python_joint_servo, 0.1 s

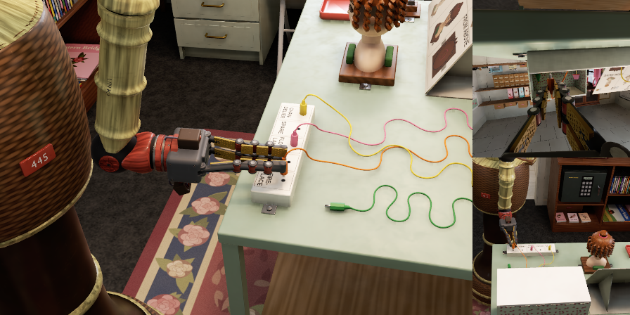R joints -34 45 86 64 1 -101 2, 437 282 74, 83 55 -8, -55 84 2, 12. Torso joints 412. Camera 905 -325 723, -52 57 -64, 77 63 -7
arm.servo_j([-0.599, 0.794, 1.501, 1.123, 0.018, -1.756, 0.031])
arm.gripper.move(0.012)
torso.move(0.412)

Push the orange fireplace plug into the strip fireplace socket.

arm.servo_j([-0.598, 0.839, 1.435, 1.170, 0.016, -1.778, 0.031])
arm.gripper.move(0.000)
torso.move(0.409)
